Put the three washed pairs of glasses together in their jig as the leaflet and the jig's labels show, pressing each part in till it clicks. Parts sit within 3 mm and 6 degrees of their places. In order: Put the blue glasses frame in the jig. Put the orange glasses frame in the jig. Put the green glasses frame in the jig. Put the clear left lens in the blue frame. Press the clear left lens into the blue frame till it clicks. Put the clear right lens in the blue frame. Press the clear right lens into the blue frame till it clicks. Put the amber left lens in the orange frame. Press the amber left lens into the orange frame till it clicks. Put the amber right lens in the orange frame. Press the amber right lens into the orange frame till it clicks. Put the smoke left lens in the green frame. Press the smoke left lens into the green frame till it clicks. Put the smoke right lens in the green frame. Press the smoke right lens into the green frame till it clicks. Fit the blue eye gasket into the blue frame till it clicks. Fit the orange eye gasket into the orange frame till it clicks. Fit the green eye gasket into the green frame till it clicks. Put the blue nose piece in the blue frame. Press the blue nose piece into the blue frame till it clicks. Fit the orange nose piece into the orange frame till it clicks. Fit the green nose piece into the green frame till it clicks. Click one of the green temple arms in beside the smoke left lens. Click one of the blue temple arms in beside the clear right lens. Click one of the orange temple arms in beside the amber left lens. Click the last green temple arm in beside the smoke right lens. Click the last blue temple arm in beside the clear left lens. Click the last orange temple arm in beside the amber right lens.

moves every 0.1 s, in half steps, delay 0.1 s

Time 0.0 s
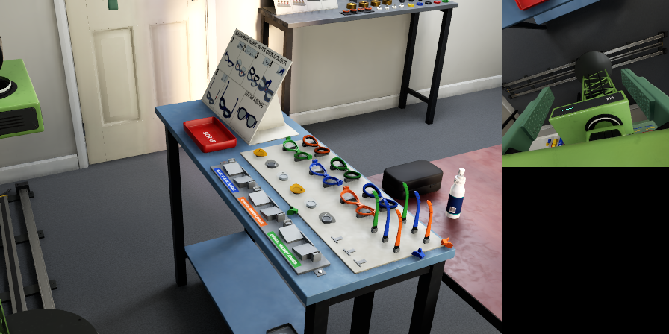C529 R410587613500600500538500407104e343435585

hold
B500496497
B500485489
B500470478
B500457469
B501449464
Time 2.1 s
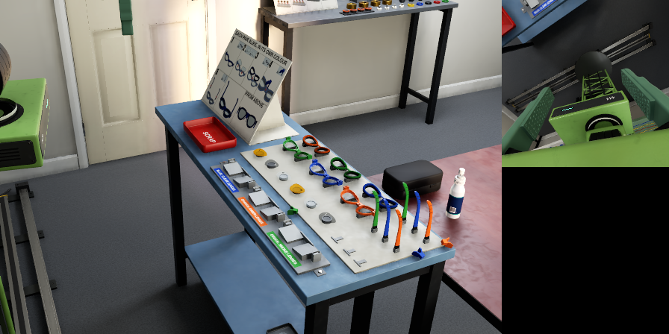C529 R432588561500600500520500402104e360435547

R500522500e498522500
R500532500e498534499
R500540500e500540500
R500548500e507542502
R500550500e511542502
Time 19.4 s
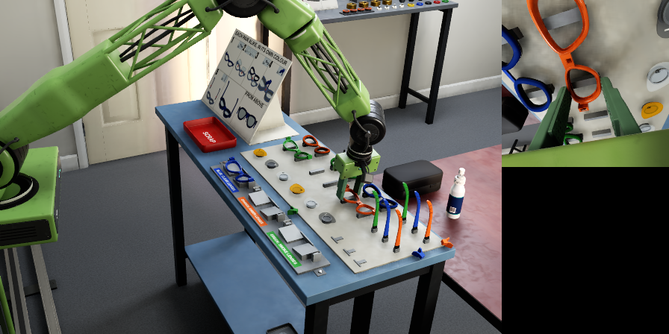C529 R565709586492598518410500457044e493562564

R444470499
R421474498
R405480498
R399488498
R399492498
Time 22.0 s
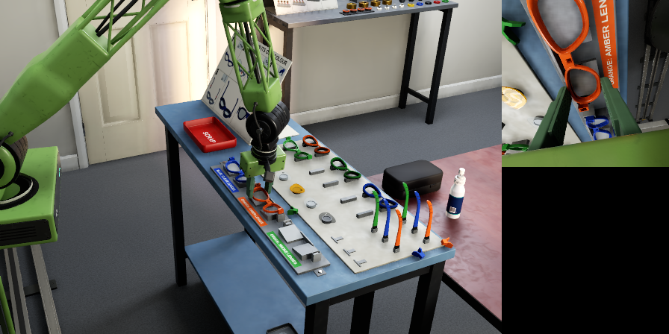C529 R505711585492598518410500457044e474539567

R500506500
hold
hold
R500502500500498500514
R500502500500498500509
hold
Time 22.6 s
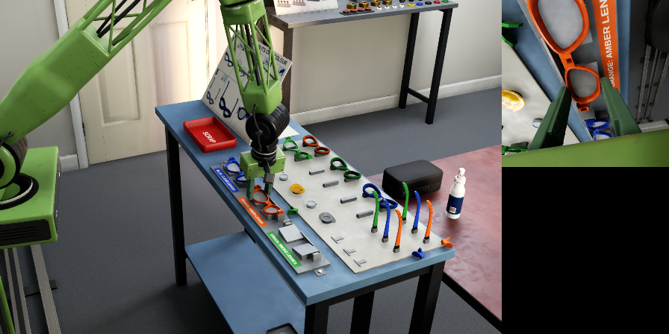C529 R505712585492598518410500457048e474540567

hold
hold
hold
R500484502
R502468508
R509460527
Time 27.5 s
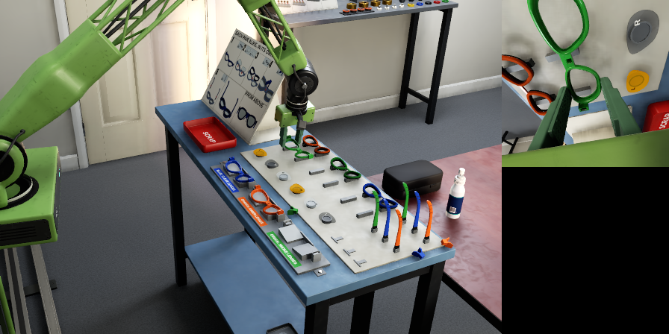C529 R529705646492598519409501458044e472549602

R493490388
R494492390
R493494388
R495498388
R496496390
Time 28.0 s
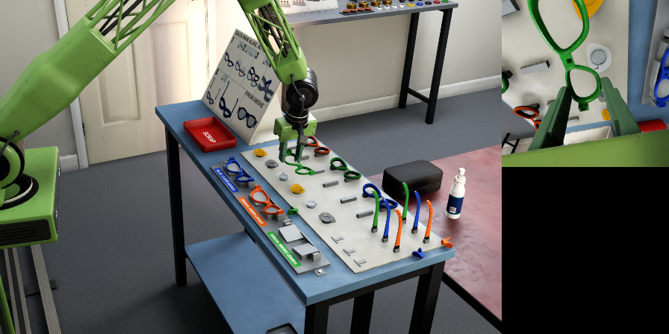C529 R528702615492598519409501457044e473543582

R494496390
R493498388
R493500388
R493500388
R494500390
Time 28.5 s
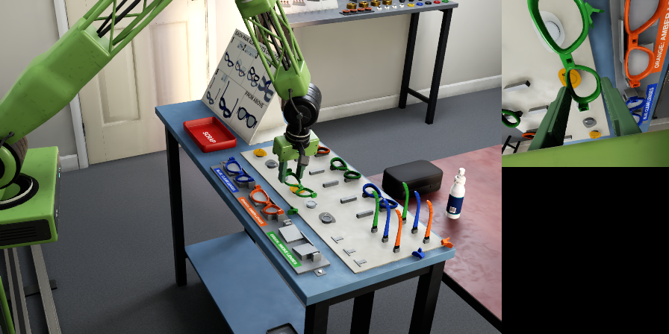C529 R526702585492598519409501458044e474539562

R496502390
R494504390
R494504390
R495508402
R496510417
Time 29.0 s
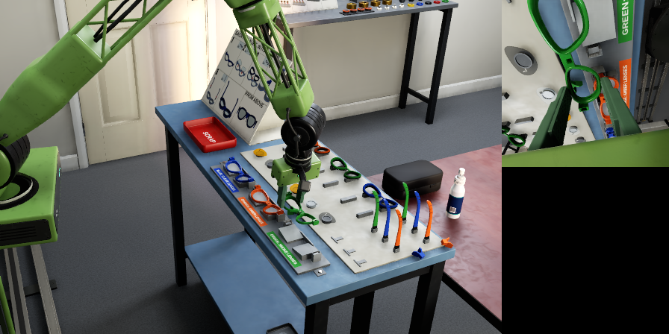C529 R524703555492598519409501458044e475539542

R498516441
R497516464
R500518484
R501516496
R500512500
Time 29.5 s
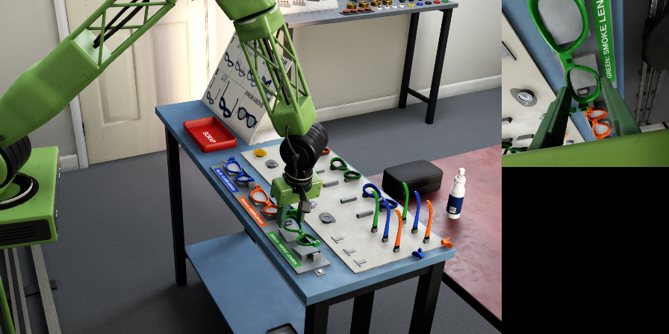C529 R524707544492598518410500457044e478542536

R498508500
hold
hold
hold
R502500500
R502504500
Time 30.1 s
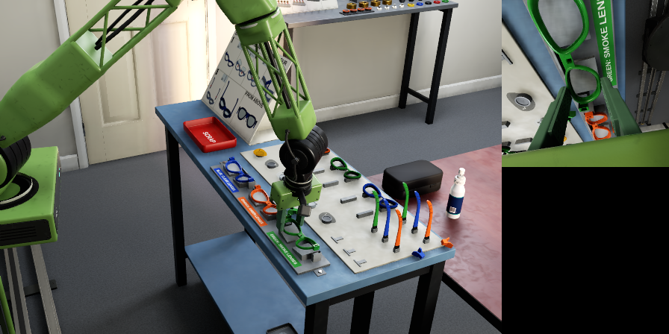C529 R524708544492598518410500457044e478542536

R502506501
R500508502
R500510500
R500512500
R500510500
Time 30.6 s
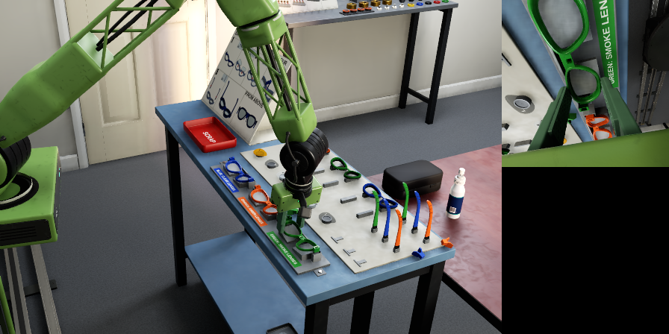C529 R524710544492598518410500457044e479544536

hold
hold
hold
R500500500500500500514
R500500500500500500509
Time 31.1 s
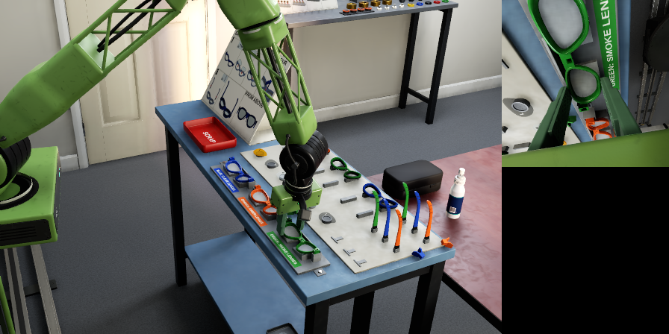C529 R524711544492598518410500457045e480544536

hold
hold
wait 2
R501488504
R500474510
R499468531498500499500
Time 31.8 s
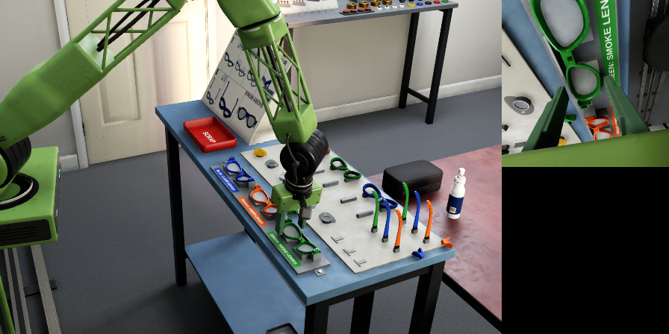C529 R524709545492598518410500457053e479542536

R499474556496500499494
R499480581494500499500
R499484591493500498500
R499488597495500495500
R499492597495500497500
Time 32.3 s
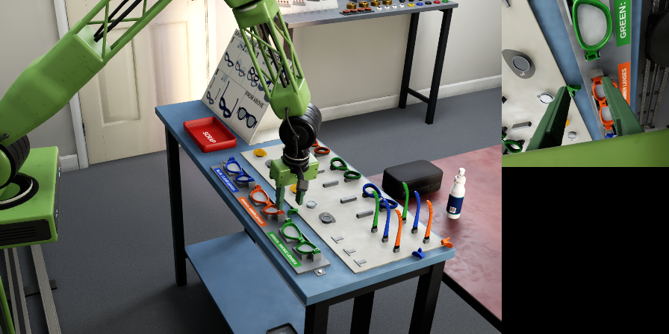C529 R524703563494599513410500457047e475538550

R499494597493500498500
R497496599493500498500
R497496599493500496500
R499498599493500496500
R499500597493500498500
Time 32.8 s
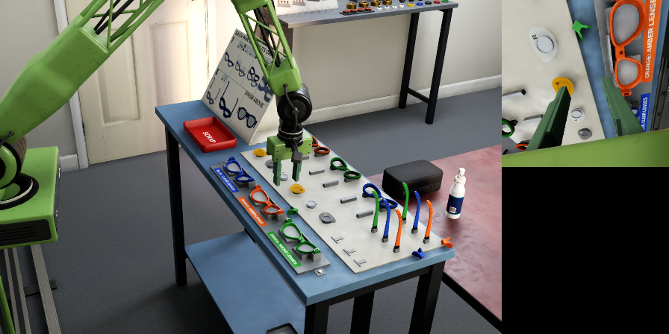C529 R523702593497600506409500458047e471538575

R500504593495500497500
R499508582495500497500
R500510568495500497500
R499514548495500497500
R498518527
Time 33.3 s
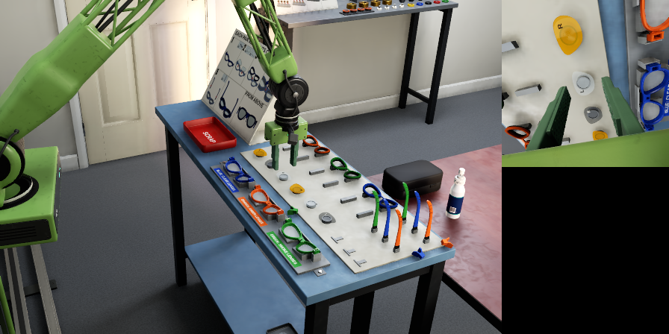C529 R523704613499600501409500458047e469541591

R500518510
R500516502
R500510500
R500508502
hold
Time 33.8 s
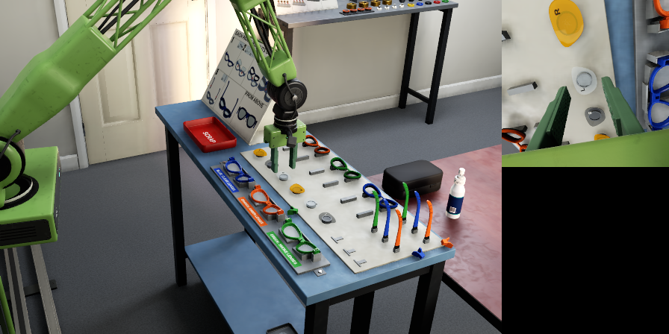C529 R523708614500600501409500458047e471544593

hold
hold
R500514498498502499500
R501528498
R501528498
R500520498
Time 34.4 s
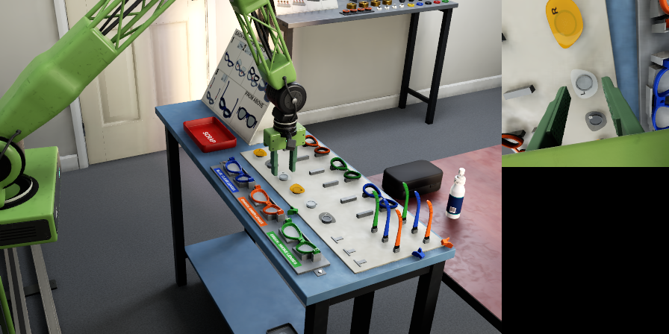C529 R523712614500600500409500458047e473547594

hold
hold
R500500500500500500484
hold
hold
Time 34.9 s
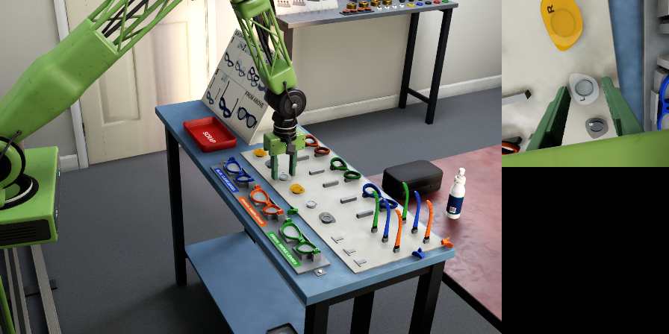C529 R523714614500600500409500458041e474548594

hold
hold
R500500500500500500493
hold
hold
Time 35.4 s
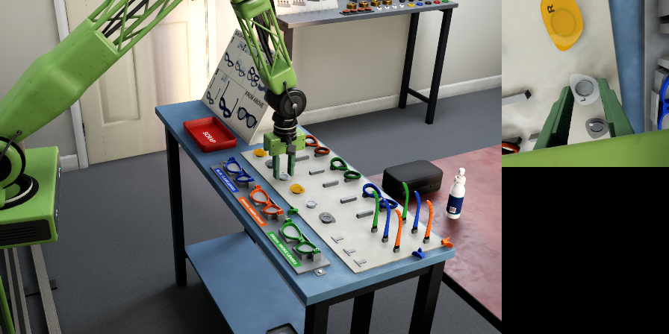C529 R523714614500600500409500458036e474548594

R498486500502500501500
R494470501
R475462506504500501500
R452466514507500502500
R427472520509500504500
R411482522510498506500
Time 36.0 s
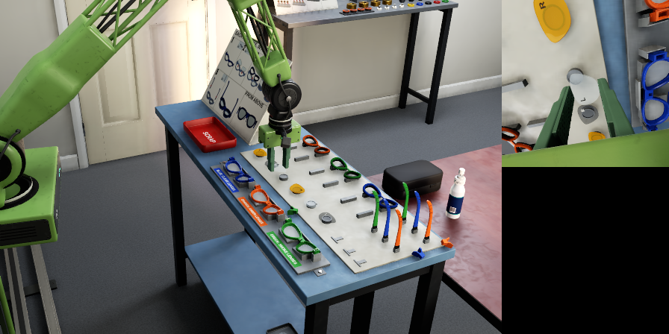C529 R516706616499600504409501458036e466539593

R405492525510498508500
R407498525512500507500
R417502522512500505500
R430504517510498506500
R452512514510498506500
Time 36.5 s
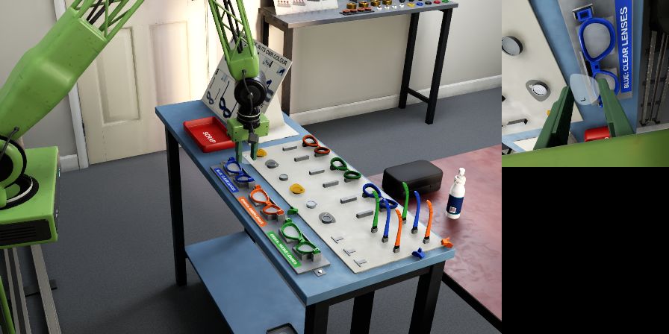C529 R492705622494599514409501458036e459533597

R471516509507500504500
R486516503
R494514501
hold
hold
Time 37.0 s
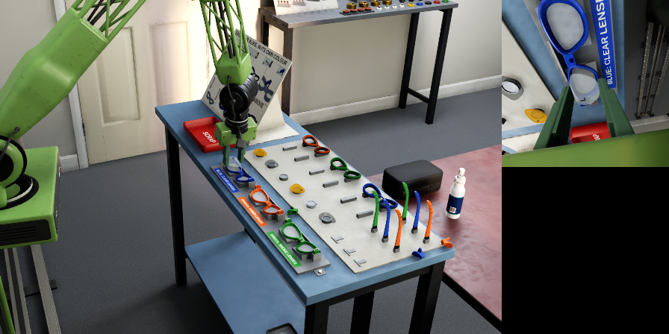C529 R486708624492598517410500457036e460536598

hold
hold
hold
R500504500
R502506500
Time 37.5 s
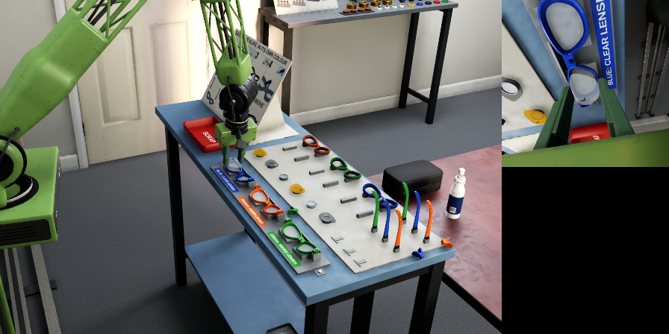C529 R486709624492598517410500457036e461536598

R502510500502500500500
R500510500
R500508500
hold
hold
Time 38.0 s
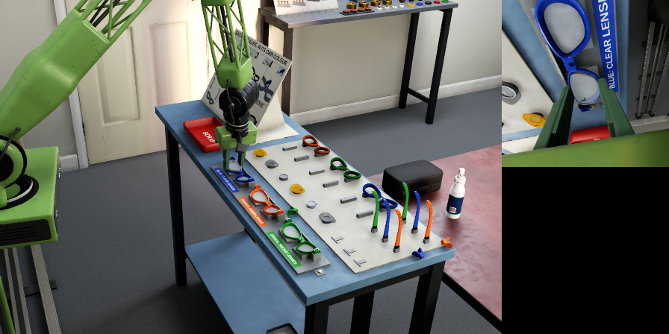C529 R486711624492598518410501457036e462537598

R500500500500500500514
R500500500500500500505
hold
hold
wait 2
R500500500500500500460
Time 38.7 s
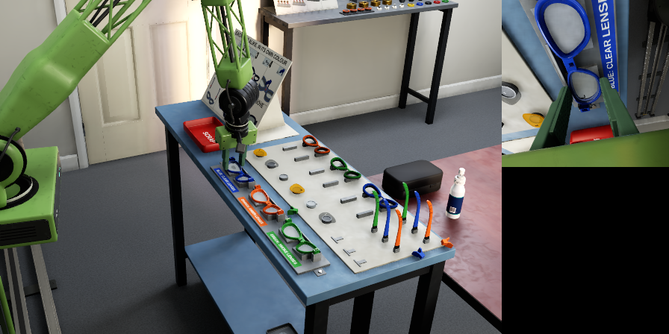C529 R486711624492598518410501457041e462537598

hold
hold
hold
hold
hold
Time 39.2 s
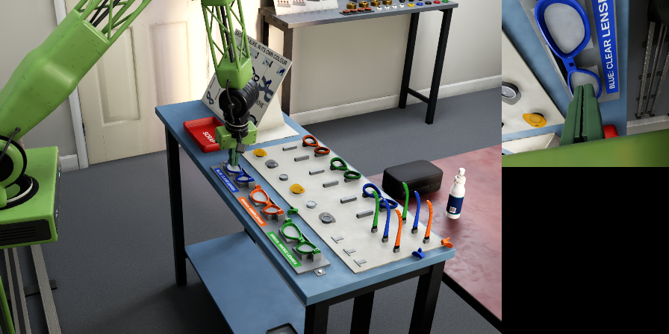C529 R486711624492598518410501457000e462537598

R500502500
R500506500
R498510500
R498512500
R500510500
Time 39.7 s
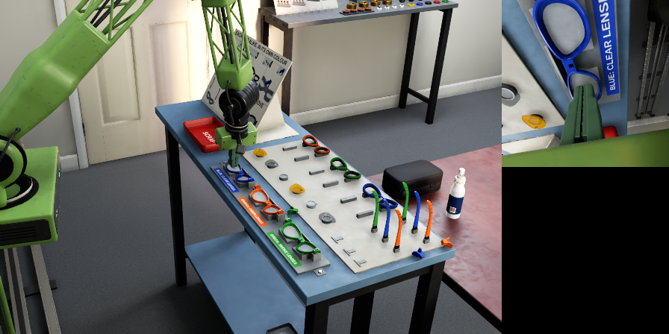C529 R486712624492598518410500457000e463539599

R500508500
R500506502
hold
hold
R503488497498500500500
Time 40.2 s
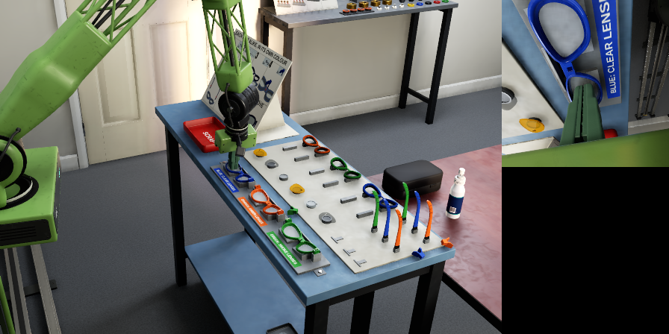C529 R486713624492598518410500457000e464539599

R510472491
R531462474498500499500
R553466456495500497540
R570476440493500498540
R580480431493500498540
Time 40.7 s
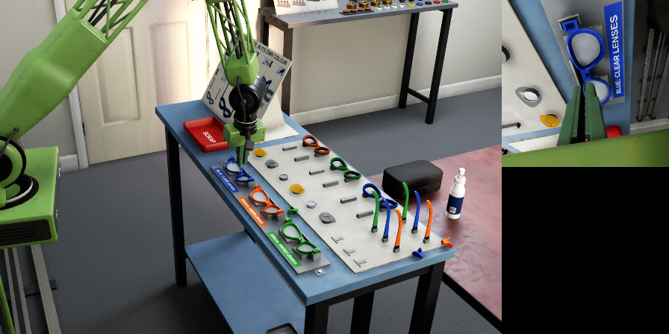C529 R495706617493599515410500457010e462535593

R587486427493500496531
R587490427493500496500
R587492427491500496500
R587496425491500496500
R587498425491500496500
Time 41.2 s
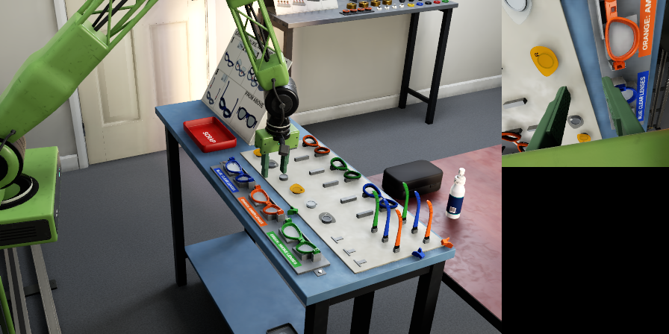C529 R520702595496600508410500457047e470537576

R585500428493502496500
R577506436493502496500
R563510446493500496500
R544516462493500496500
R529518476
